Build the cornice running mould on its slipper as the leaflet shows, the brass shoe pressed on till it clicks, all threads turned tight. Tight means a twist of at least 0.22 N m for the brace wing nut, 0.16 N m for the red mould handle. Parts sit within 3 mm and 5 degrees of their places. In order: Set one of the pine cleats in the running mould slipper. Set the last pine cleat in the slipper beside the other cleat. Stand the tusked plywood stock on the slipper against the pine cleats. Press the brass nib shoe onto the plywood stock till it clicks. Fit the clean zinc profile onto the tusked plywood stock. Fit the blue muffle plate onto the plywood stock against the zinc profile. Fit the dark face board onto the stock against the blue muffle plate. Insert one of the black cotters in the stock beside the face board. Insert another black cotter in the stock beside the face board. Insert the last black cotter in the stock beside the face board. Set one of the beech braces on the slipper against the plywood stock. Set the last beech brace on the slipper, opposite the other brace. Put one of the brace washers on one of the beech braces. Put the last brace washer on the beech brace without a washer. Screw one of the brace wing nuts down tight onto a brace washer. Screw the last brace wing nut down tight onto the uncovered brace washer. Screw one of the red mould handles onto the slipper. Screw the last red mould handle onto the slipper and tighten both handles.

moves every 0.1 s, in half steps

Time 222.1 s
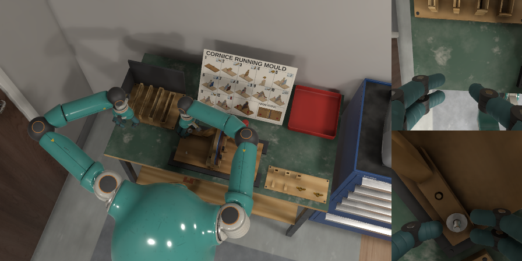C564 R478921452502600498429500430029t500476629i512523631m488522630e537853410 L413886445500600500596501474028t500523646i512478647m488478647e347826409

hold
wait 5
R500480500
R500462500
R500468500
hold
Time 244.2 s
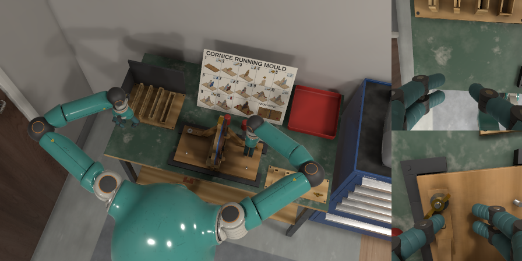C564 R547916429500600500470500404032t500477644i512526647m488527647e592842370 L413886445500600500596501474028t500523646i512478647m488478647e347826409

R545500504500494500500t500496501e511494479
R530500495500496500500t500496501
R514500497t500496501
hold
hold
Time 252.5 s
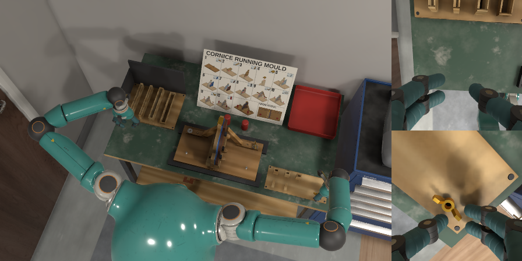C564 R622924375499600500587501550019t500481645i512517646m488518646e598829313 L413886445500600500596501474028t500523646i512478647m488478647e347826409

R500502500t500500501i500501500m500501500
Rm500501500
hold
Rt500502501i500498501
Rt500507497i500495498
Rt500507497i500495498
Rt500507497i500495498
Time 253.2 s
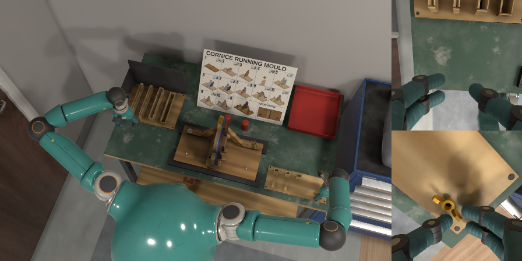C564 R622924375499600500587501550011t500487643i512513645m488518646e598829313 L413886445500600500596501474028t500523646i512478647m488478647e347826409

Rt500506497i500495498
Rt500505498
Rt500505498i500495498
Rt500504499i500496498
Rt500504499i500496498
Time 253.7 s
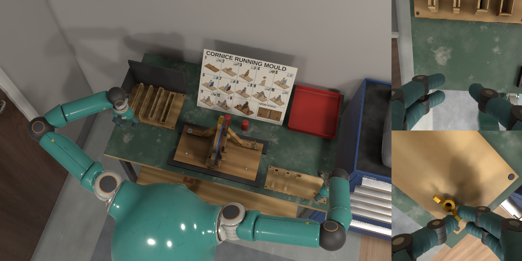C564 R622924375499600500587501550003t500494641i512508643m488518646e598829313 L413886445500600500596501474028t500523646i512478647m488478647e347826409

Ri500496498
Rt500503499
Rt500503499
hold
R500498500
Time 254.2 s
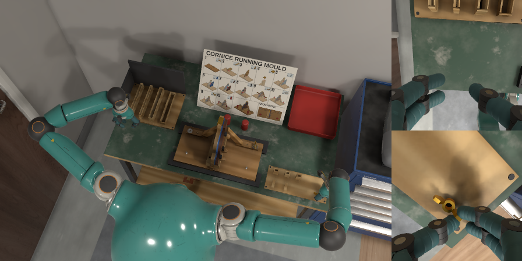C564 R622924375499600500587501550001t500495641i512508643m488518646e598829313 L413886445500600500596501474028t500523646i512478647m488478647e347826409

R500492500
R500484500
R500474500
R500468500
R500474500
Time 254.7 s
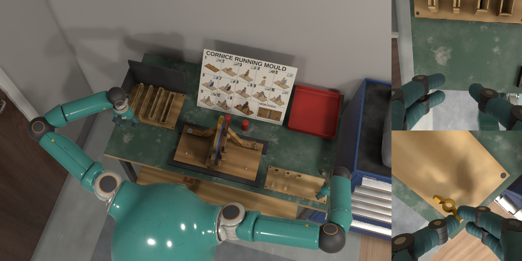C564 R622918375499600500587501550001t500495641i512508643m488518646e597828311 L413886445500600500596501474028t500523646i512478647m488478647e347826409

R500484500
R500492500
hold
hold
hold
R500474500e497502486
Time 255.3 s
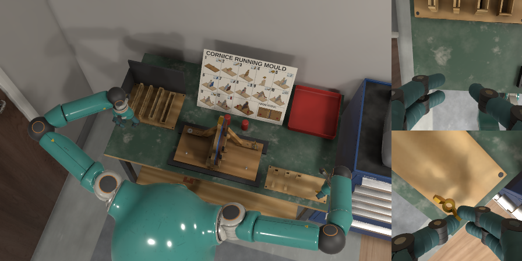C564 R622916375499600500587501550001t500495641i512508643m488518646e597828310 L413886445500600500596501474028t500523646i512478647m488478647e347826409

R500442500
R500416500
R497404499500498500500
R487404501500492500500
R476420505500482500500
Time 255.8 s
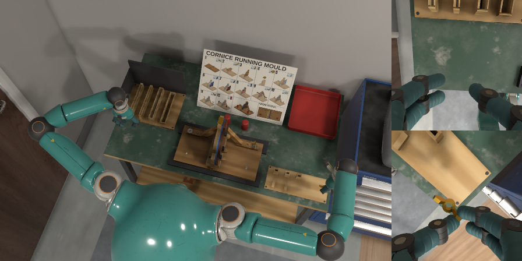C564 R621895375499600501585500552001t500495641i512508643m488518646e594827305 L413886445500600500596501474028t500523646i512478647m488478647e347826409

R451448512500462500500
R429474517500444500500e500506496
R417486519500436500500
R418488521501436502500
R416490522499436503500
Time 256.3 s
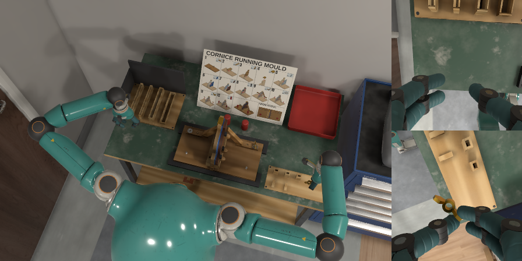C564 R603886379499600501550500586001t500495641i512508643m488518646e594827304 L413886445500600500596501474028t500523646i512478647m488478647e347826409

R419488523499436503500
R417488523501436502500
R418488525501436502500
R419488525498436501500
R418488527498436501500
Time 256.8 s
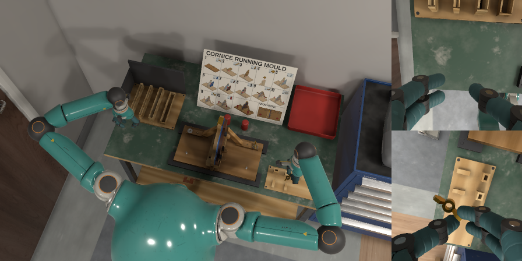C564 R581883385499600499492500600001t500495641i512508643m488518646e597827312 L413886445500600500596501474028t500523646i512478647m488478647e347826409

R419488529499436503500
R419488529499436503500
R422488530499436503500
R420488533501436502500
R421488535501436502500e497490581
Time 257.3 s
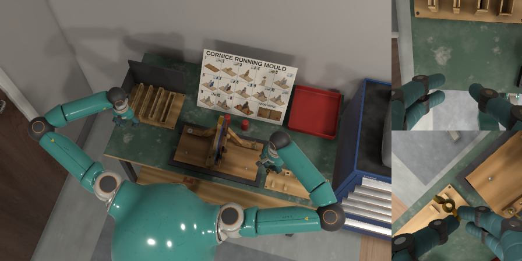C564 R559879393498600498437500577001t500495641i512508643m488518646e599826330 L413886445499600500596501474028t500523646i512478647m488478647e347826409

R421486535498436501500e490482585
R420486537498436501500
R421488539498438501500
R424488542499438503500
R424488542501436502500
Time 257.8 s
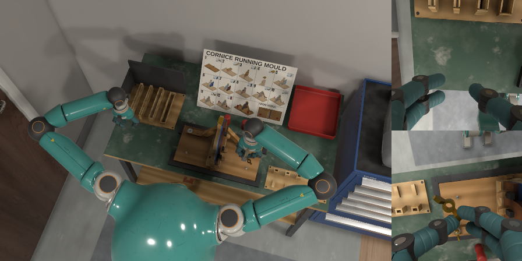C564 R538876403499600496404501528001t500495641i512508643m488518646e594823355 L413886445499600500596501474028t500523646i512478647m488478647e347826409

R425488544500436500500
R424486547500436500500
R422486549498436501500e443494586
R424488548498436501500e437492580
R424488548500436500500
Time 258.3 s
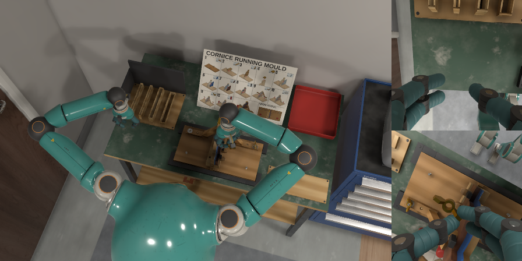C564 R517873416502600495405500468001t500495641i512508643m488518646e580822379 L413886445499600500596501474028t500523646i512478647m488478647e347826409

R425488550500436500500
R426494552500436500500
R430506553500440500500
R435538549502444499500
R440568545502448499500e444534545
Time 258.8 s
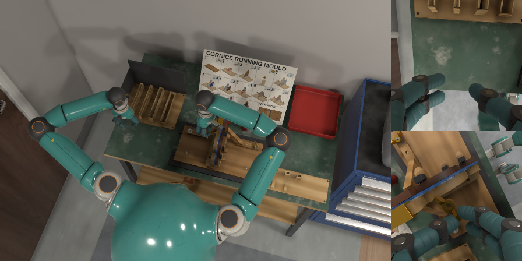C564 R498874430505600496438500422001t500495641i512508643m488518646e561826397 L413886445499600500596501474028t500523646i512478647m488478647e347826409

R444582545500450500500
R444582545500450500500
R444582543502450499500
R446582542502450499500
R448578544500454500500
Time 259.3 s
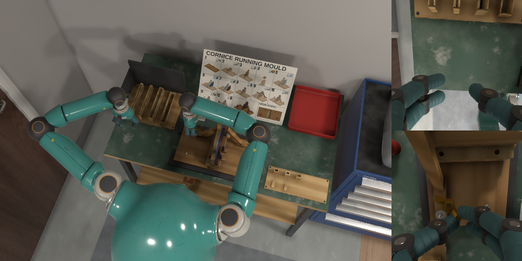C564 R482896441507600498480500402001t500495641i512508643m488518646e545838407 L413886445500600500596501474028t500523646i512478647m488478647e347826409

R451574540500456500500e441538519
R462560530502466499500
R474542521503476501500
R487524511503488501500
R498506505502496499500
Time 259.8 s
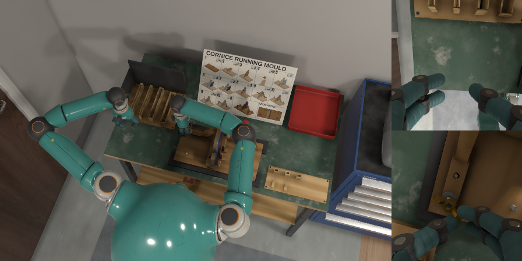C564 R473911449507600500508500400001t500495641i512508643m488518646e534846410 L413886445500600500596501474028t500523646i512478647m488478647e347826409

hold
hold
R500504500500502500500
R501508502
R500508500500502500500
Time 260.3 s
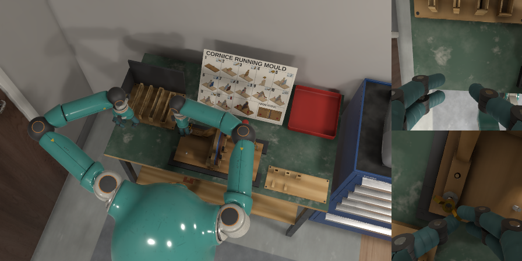C564 R473911449507600501508500400001t500495641i512508643m488518646e534847410 L413886445500600500596501474028t500523646i512478647m488478647e347826409

R500506500
hold
hold
hold
R501500502499500498500
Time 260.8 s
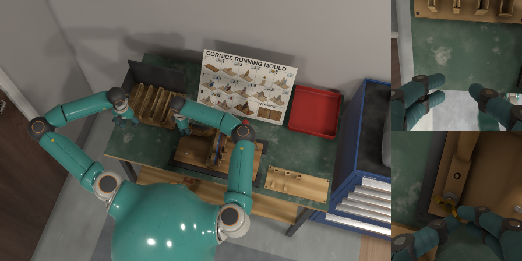C564 R473912449507600501507500400001t500495641i512508643m488518646e534847410 L413886445500600500596501474028t500523646i512478647m488478647e347826409

R503502501
R501504502499502498500
R501506502
R500508500
R499510498
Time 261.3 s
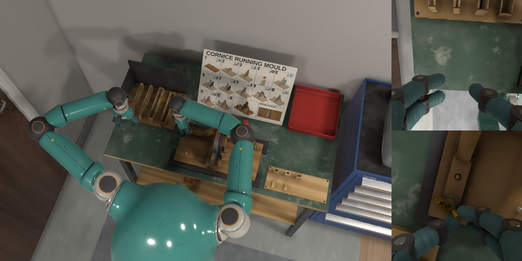C564 R474914449509600500506499400001t500495641i512509643m488518646e533848411 L413886445500600500596501474028t500523646i512478647m488478647e347826409

R500510500
R501510502500504500500
R500506504500528500500
R497502508500554500500
R498502511500568500500e486500503
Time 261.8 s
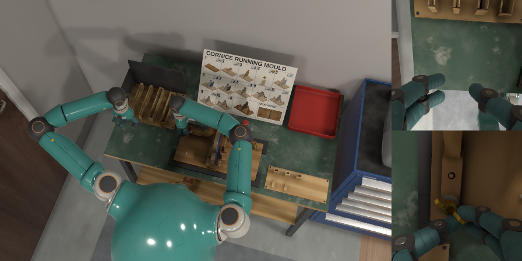C564 R473915450508600498480499402000t500496641i512508643m488518646e532849411 L413886445500600500596501474028t500523646i512478647m488478647e347826409

R498502511500564500500e488498502
R501500508500542500500
hold
hold
hold
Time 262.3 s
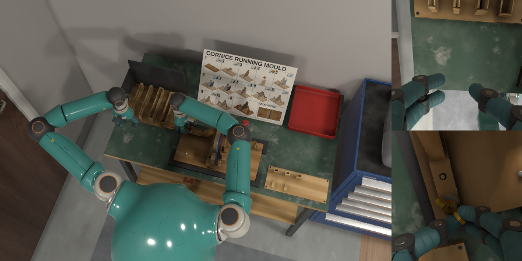C564 R473915451508600496456499410000t500496641i512509643m488518646e530849411 L413886445500600500596501474028t500523646i512478647m488478647e347826409

R500490500
R500478500
R500472500
R500474500
R500484500
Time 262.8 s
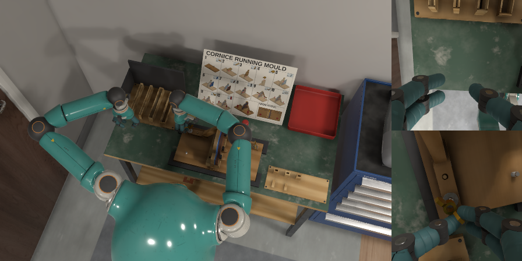C564 R473909452508600496456500410001t500496641i512509643m488518646e530847411 L413886445500600500596501474028t500523646i512478647m488478647e347826409

R500494500
hold
hold
R500500500497488503500
R501502497492474507500
R503506497488460509500
